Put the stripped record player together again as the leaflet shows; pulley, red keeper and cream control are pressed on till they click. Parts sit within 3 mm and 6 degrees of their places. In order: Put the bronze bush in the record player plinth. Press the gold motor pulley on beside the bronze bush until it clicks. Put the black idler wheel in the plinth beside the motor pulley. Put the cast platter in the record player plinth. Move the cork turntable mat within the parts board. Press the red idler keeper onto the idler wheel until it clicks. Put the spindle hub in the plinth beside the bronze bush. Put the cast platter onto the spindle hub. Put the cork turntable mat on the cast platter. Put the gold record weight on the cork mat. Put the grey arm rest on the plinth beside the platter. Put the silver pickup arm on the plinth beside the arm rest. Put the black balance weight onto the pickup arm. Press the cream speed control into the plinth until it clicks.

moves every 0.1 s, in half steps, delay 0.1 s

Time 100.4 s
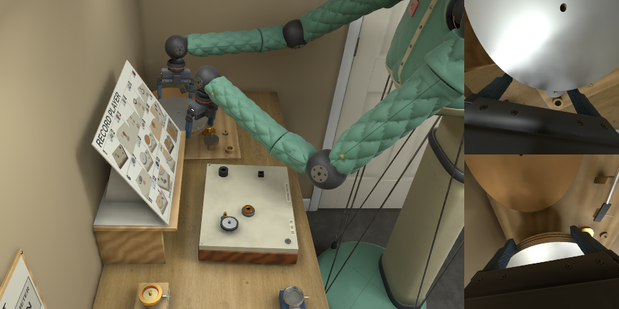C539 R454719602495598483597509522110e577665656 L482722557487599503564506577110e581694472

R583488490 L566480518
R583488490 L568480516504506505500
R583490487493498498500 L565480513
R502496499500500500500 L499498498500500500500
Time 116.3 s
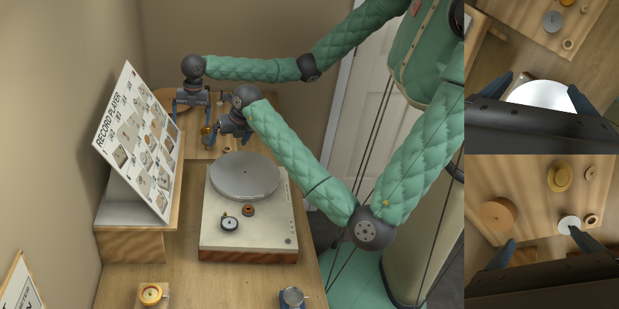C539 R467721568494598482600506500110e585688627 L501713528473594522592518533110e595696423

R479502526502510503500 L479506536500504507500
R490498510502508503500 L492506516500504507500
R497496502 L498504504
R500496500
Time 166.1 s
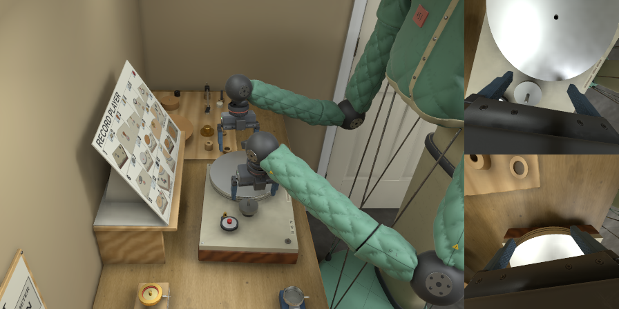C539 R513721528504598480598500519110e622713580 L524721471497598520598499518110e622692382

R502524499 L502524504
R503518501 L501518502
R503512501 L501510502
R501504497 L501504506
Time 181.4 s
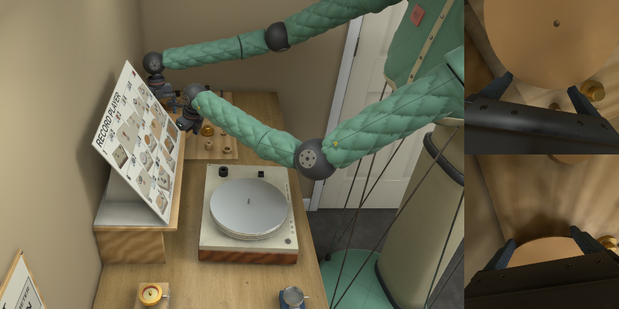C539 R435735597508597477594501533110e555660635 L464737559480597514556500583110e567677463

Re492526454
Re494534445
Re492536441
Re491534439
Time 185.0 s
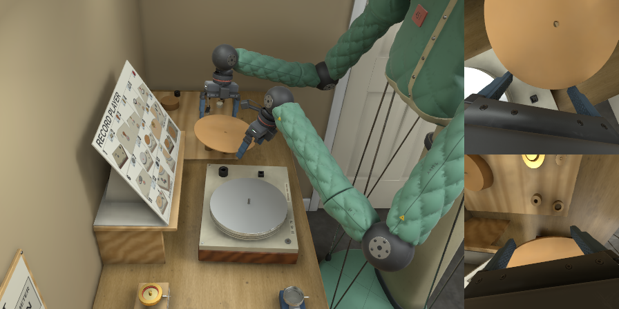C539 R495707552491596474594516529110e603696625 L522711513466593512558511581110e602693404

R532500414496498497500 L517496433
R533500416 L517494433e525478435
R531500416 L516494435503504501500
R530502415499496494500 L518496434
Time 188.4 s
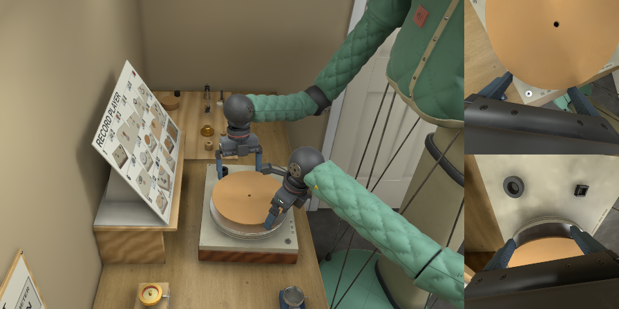C539 R514715485506597476596501527110e589703588 L541715447480597515559500581110e638668348

R510510493 L497506511
R510510493 L497506511
R509508491 L497504511
R509508491 L497504511
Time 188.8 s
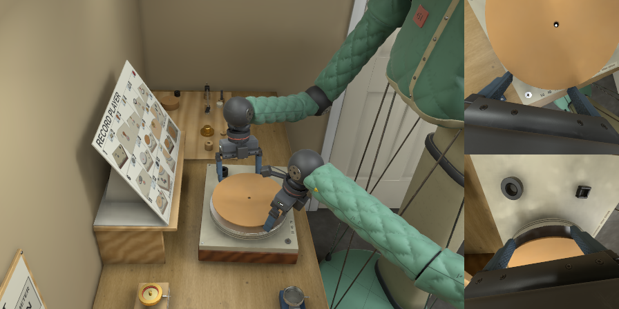C539 R514717485506597476596501527110e590704588 L541718447480597515559500581110e639669348

R510508493 L497506511
R508504494 L499502507
R506500495 L499498503
R504498498 L502496499
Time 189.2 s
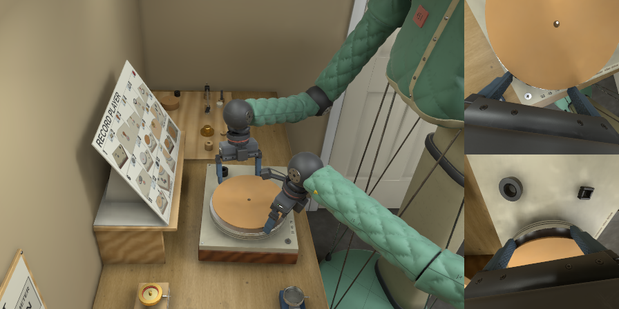C539 R514719485506597476596501528110e591704588 L541719447480597515559500581110e639669348

R503498501 L504496498
R500500504 L504498495
R497500508 L506500495
R496500509 L506500495
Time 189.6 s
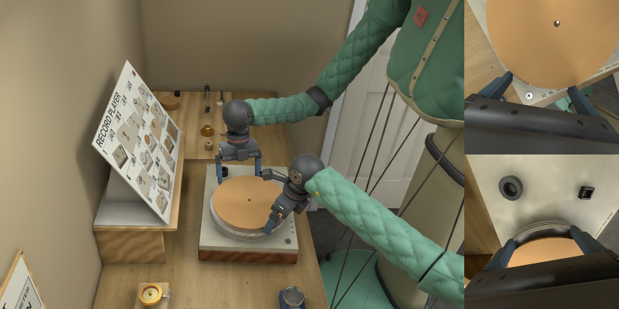C539 R513719486507597476596500529110e591704589 L541719446479597516560500580110e641668347

L505498497
hold
hold
hold
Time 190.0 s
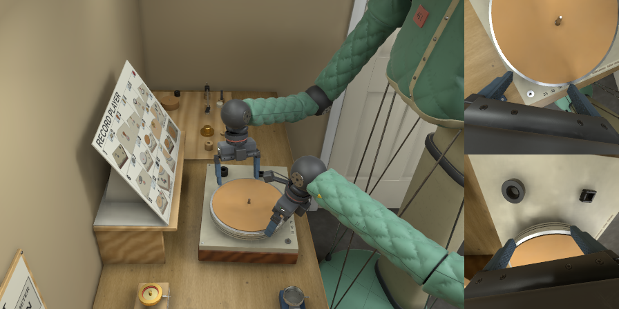C539 R513719486507597475596500529110e591704589 L542719445479597516560500580110e642667346

hold
R502498504 L502498504
R501500506 L501498506
L501498506
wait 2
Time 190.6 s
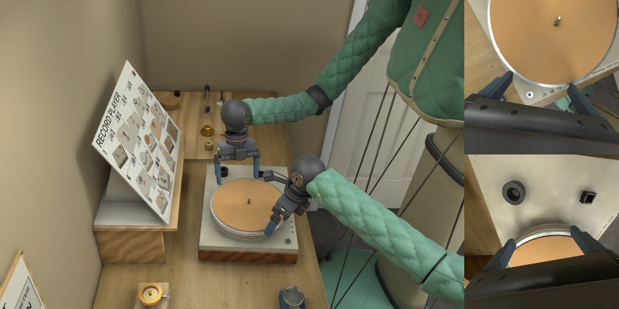C539 R513720487507597475596500529110e591704589 L542720445479597516560500580110e641668347

R502494504500498500495 L501496502
R500478509505490504500 L501482502501494502500
R495466521507482510489e461478520 L502468499500486504500
R485474555512476514500e459470552 L505466488500478504500
R479492590513472516494e469466579 L508470476501470506500
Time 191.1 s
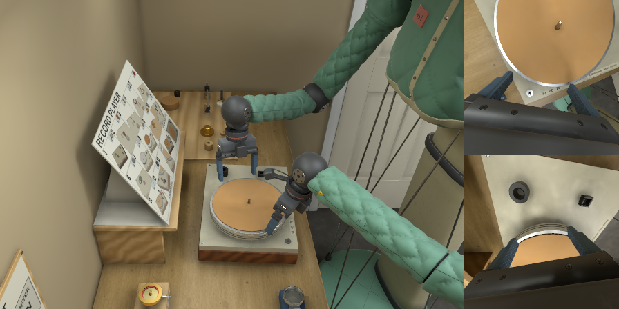C539 R512716489505598479593503536099e587701592 L542716445477596515556500583110e642667347

R472504607512472514500 L515472454501468506500
R471508609512472514494 L522474437501468506500
R472512607513470516500 L523476432501468506500
R473512604513470516493 L522480437502468508500
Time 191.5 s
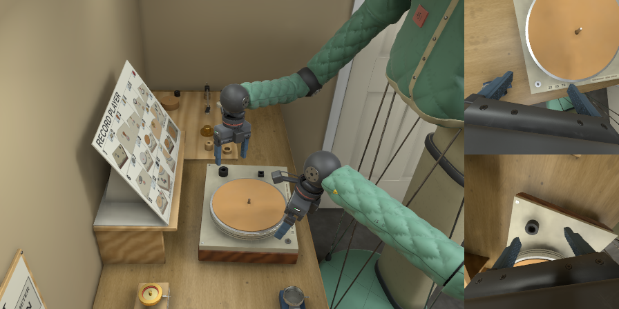C539 R505717513496599490581509558087e583692617 L545710433469595509532501595110e654660340

R471512605513470516500e495452590 L519482441502468508500
R471512605514470518494e497448589 L518482443501468506500
R473510595513474516500e501452576 L518482443500472504500
R479508576510478511500 L517484451500478504500
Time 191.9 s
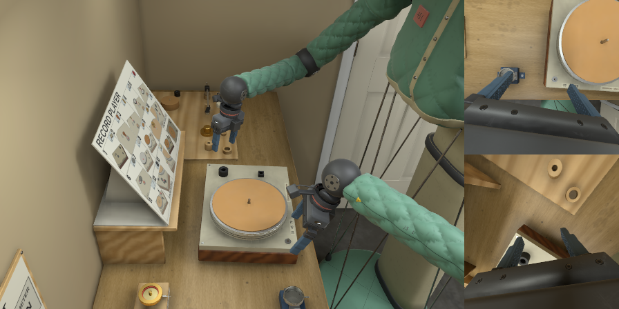C539 R499720535485599498564512576074e584681637 L549706420463593502508501600110e664652334

R485506557506484508500 L515486459500484504500
R492502538505490506500 L511490474499490503500
R497500520 L506494486498494501500
R499498507501498502500
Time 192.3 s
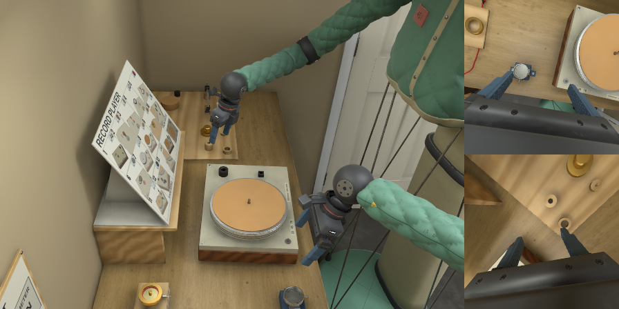C539 R496721546479598501554511583074e585676644 L551704412461592498497501600110e669647331

hold
hold
hold
Re511524478
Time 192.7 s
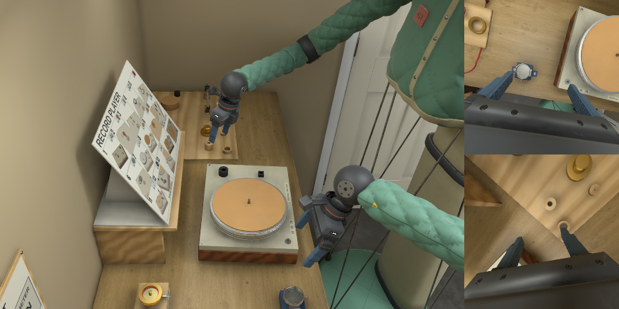C539 R495721546479598501554511583074e586676644 L551704411461592498497501600110e669647331

R501498502e528546459
Re535554450
Re535552446
Re537552441
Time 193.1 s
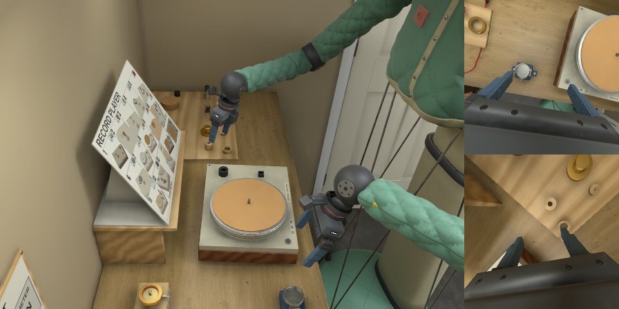C539 R495721546479598501554511583074e594687636 L551704411461592498497501600110e669647331

Re536550439
R501498502e534548435
Re531544434
Re531542430
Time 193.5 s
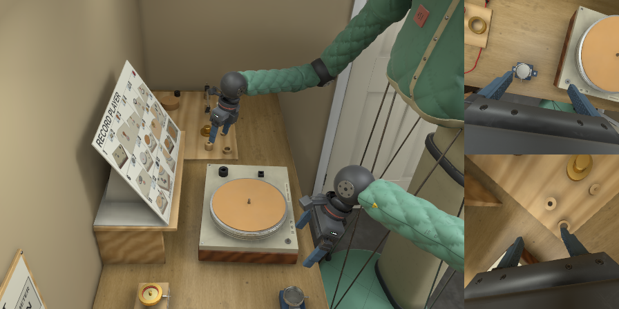C539 R495721546479598501554511583074e603697623 L551704411461592498497501600110e668647331

Re532540427
Re530538424
Re526534424
Re527530421
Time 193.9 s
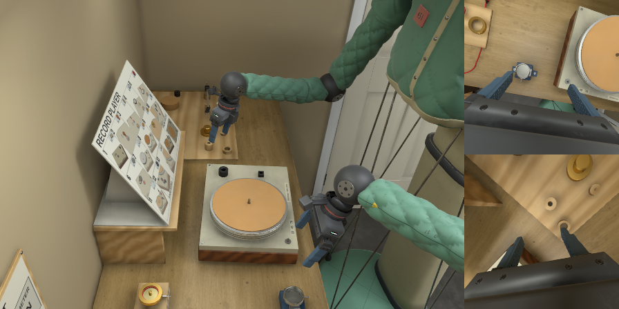C539 R495721546479598501554511583074e609704611 L551704411461592498497501600110e668647331

Re524526420
Re521524419
Re520522416
Re517516415
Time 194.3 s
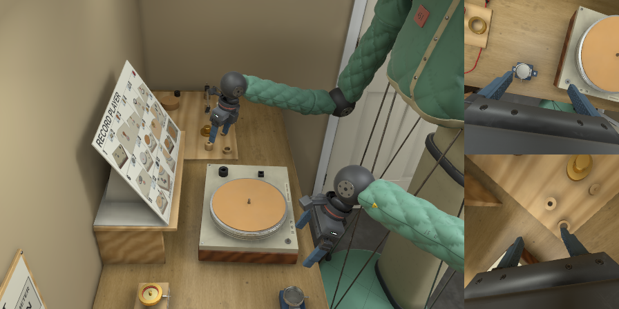C539 R495721546479598501554511583074e616710594 L551704411461592498497501600110e668647331

Re512510435
hold
hold
hold
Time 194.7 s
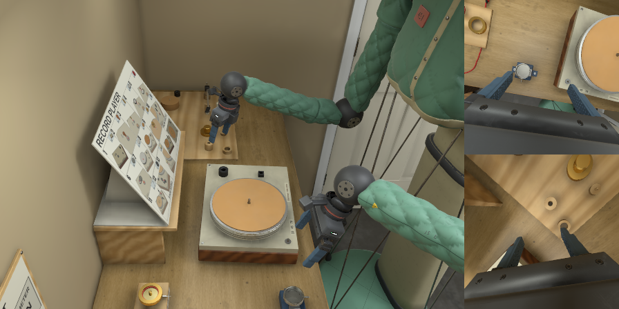C539 R495721546479598501554511583074e619713582 L551704411461592498497501600110e668647331

R502498504
hold
R501498506500498500493 L503496496501496502500
R498500519502494504500 L509492482502488504500
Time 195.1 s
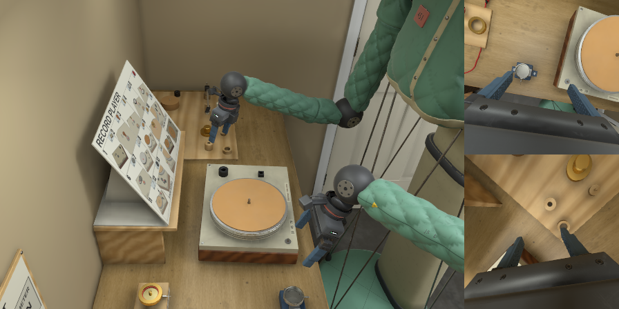C539 R495721546479598501554511583074e619712582 L551704411461592498497501600110e668647331

R491502536505490506500 L510490477500482504500
R486504557506484508500 L508492485499484503500
R480508575508480512494 L504494495501490502500
R472510593510474515500
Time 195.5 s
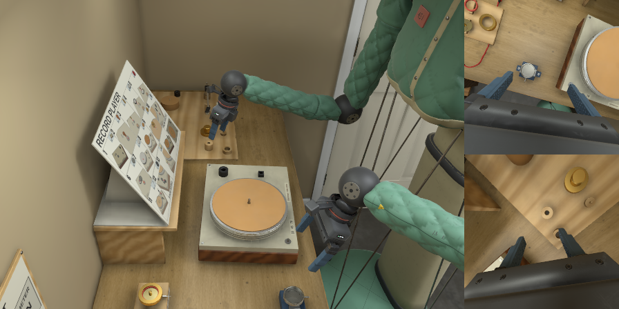C539 R493722553475597503547510588067e620712590 L553703407459591494486500599110e671645330

R469512601513472516494
R473514600512474514500
R474518590510474515493
R479522569510474515500
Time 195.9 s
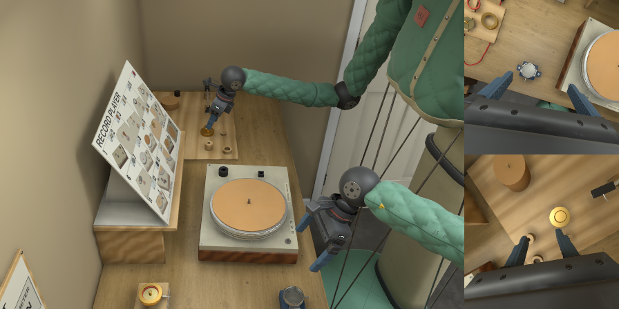C539 R487726574464593505527506596055e623707610 L553703407459591494484500599110e672645330

R487524549511476512500
R494518523507484510500
R500512509504492507500 L501498502
R502504504502496504500
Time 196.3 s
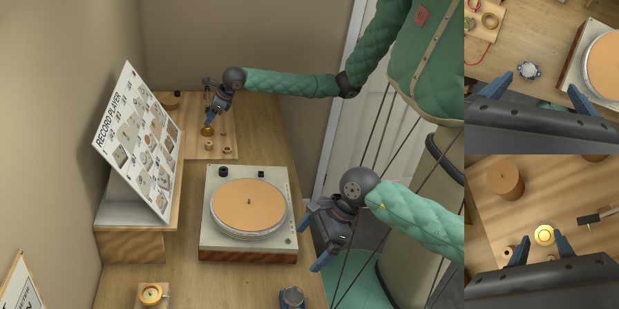C539 R483731585454589504510500599048e627703622 L553703407459591494484500599110e672645330

R501500502
hold
hold
R496512505
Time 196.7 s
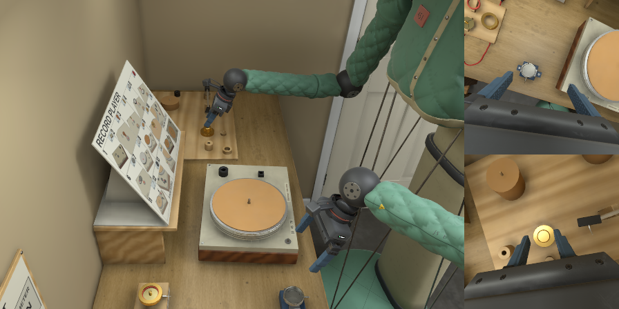C539 R483731585453588504509500600048e627703622 L553703407459591494485500599110e672645330

R490528507
R493532504
R499528503
R501522502
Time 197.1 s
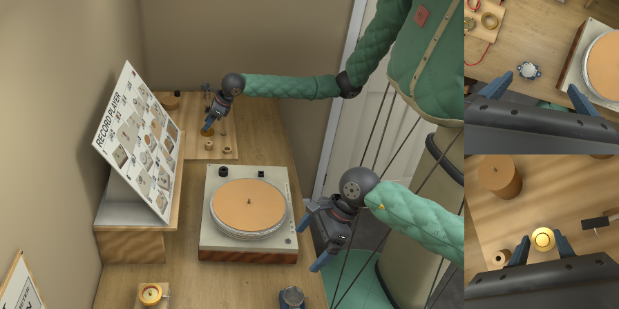C539 R482737586453588504509500600048e627703621 L553703407459591494485500599110e672645330

R501514502
R503506501
hold
hold
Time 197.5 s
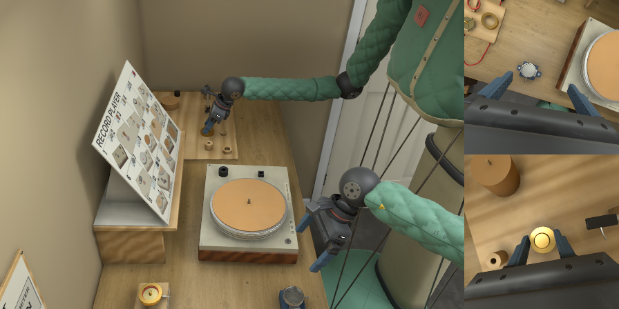C539 R482740586454588504509500600048e627703621 L553703407459591494485500599110e672645330

R501498502498500501460
R501498502498500501460
R501498502500500500460
R502498504500500500460
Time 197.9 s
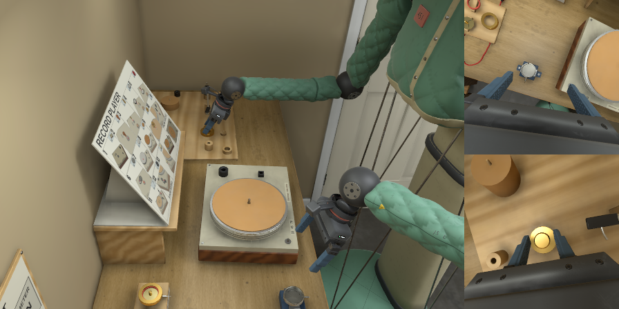C539 R482740586453588504509500600036e628703621 L553703407459591494485500599110e672645330

R502498504500500500471
hold
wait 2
R503468496500494500500
R505440484500488500500
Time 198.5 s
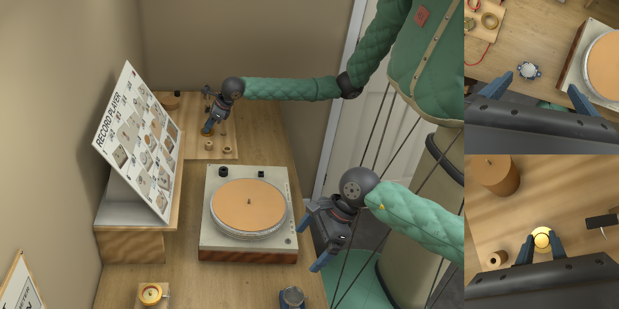C539 R482740586453588504509500600030e628703621 L553703407459591494485500599110e672645330

R516438452500486500500
R528450418500486500500
R533460402500486500500
R534466395500486500500
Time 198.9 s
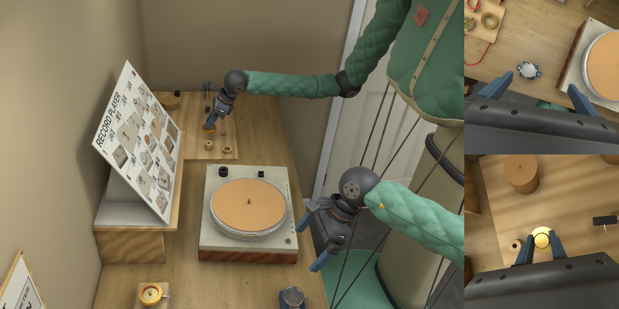C539 R486728572453588499498500600030e626704620 L553703407459591494484500599110e672645330

R532472396498486501500
R533472398498486501500
R532472400500486500500
R532472400500486500500
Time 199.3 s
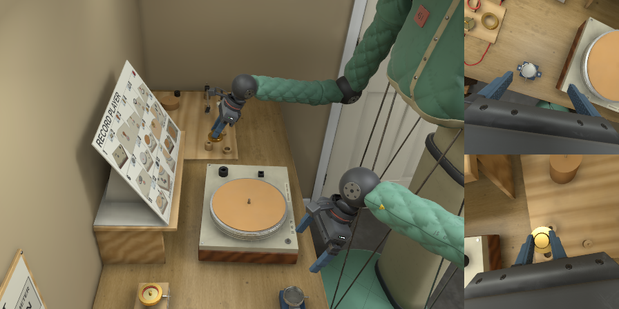C539 R492723552454588495488500599030e625706614 L553703407459591494484500599110e672645330

R534474399498486501500
R535472397498484501500
R535470397500484500500
R533472398500486500500
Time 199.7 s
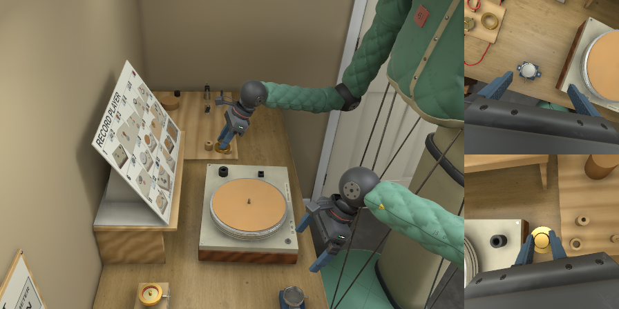C539 R500717526454588489476500597030e621709601 L553703407459591494484500599110e672645330

R533474398498486501500
R532472400498484501500
R534470399499484498500
R535472401499486498500
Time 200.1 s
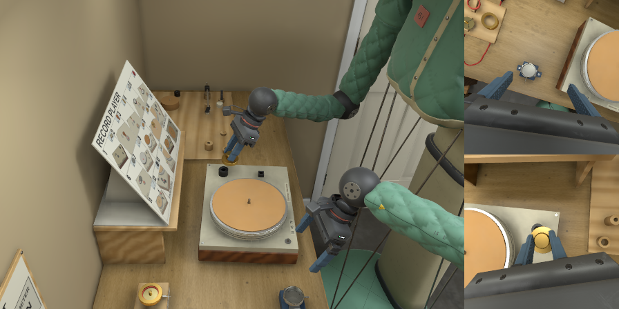C539 R507712503456588484465500594030e616711589 L553703407459591494484500599110e672645330

R534472399498486501500
R535472398498486501500e471500439
R535472397500486500500
R532476405500486500500
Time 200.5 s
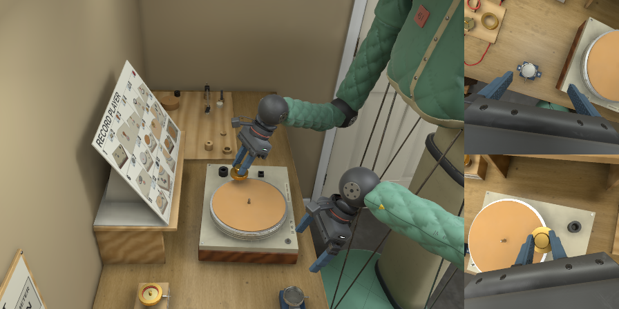C539 R513707483458588479457500590030e613711579 L553703407459591494484500599110e672645330

R529486416498488501500
R525498431498488501500
R516508458500488500500
R508512485500492500500
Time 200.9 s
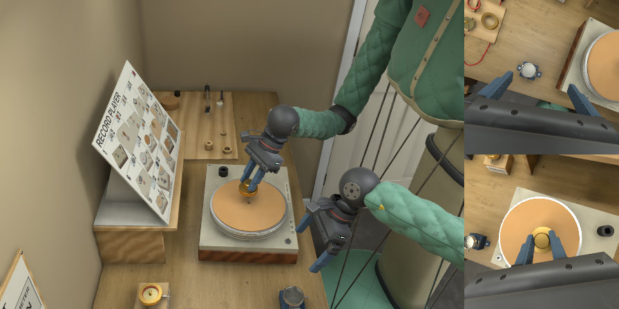C539 R519706462460588475447500585030e609711567 L553703407459591494484500599110e672646330

R504506498
hold
hold
hold
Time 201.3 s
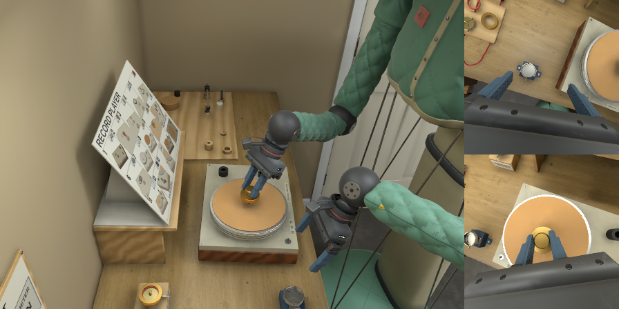C539 R520708461461588474445500584030e609711567 L553703407459591494485500599110e672646330

hold
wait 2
R502496504
hold
hold
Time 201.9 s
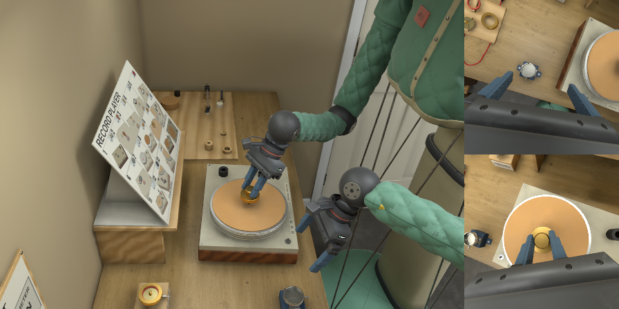C539 R519708461461588474445500584030e609711567 L553703407459591494484500599110e672646330

R502498504497498499500
R502502504
R502504504
R504504503
